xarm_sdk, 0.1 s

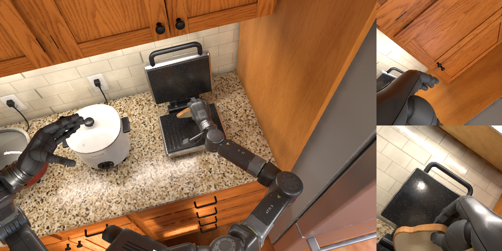R 641 -260 194, 74 14 -66, 67 3 74, 4, tips 15 36 125, 21 53 125, 4 55 125, -13 49 121, -27 50 109. L 321 73 641, -18 -98 8, -98 17 -11, 96, tips 15 12 123, 21 -106 124, 4 -106 125, -13 -107 122, -28 -104 102. Camera -79 -167 1232, 52 -5 -85, -23 -97 -9
right.set_servo_cartesian([640.6, -259.9, 194.4, 131.7, -3.7, 97.1])
right.set_gripper_position(31)
right.move_thumb(14.8, 35.6, 124.7)
right.move_index(21.2, 53.2, 125.3)
right.move_middle(4.2, 55.0, 124.8)
right.move_ring(-12.9, 48.6, 121.4)
right.move_little(-27.3, 49.9, 109.3)
left.set_servo_cartesian([321.3, 73.3, 641.4, -55.1, -82.2, 134.7])
left.set_gripper_position(850)
left.move_thumb(15.0, 12.0, 123.1)
left.move_index(21.1, -105.6, 124.2)
left.move_middle(4.0, -106.2, 125.3)
left.move_ring(-12.6, -106.9, 121.5)
left.move_little(-28.1, -104.4, 102.2)

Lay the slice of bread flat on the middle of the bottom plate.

right.set_servo_cartesian([667.6, -245.5, 180.0, 131.8, -3.7, 98.5])
right.set_gripper_position(12)
right.move_thumb(14.9, 37.0, 124.4)
right.move_index(21.1, 52.4, 124.8)
right.move_middle(4.2, 55.3, 124.6)
right.move_ring(-12.9, 48.3, 121.4)
right.move_little(-27.2, 49.9, 109.3)
left.set_servo_cartesian([321.1, 73.6, 641.6, -55.3, -82.2, 134.9])
